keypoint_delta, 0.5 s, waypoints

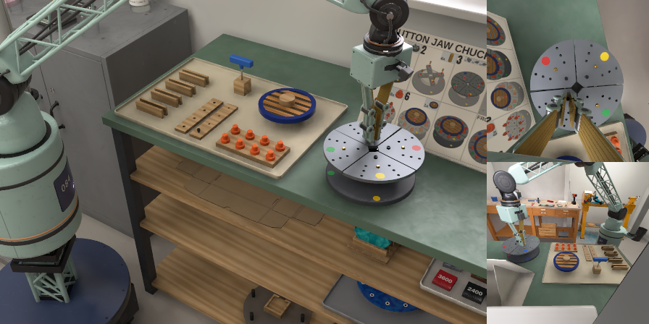R 295 904 1257, -1 100 0, -85 -1 -53, 8. Base. Camera 1025, -2 62 78, 100 4 0

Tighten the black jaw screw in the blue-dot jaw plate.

R500500499496500482504500522 B500500500
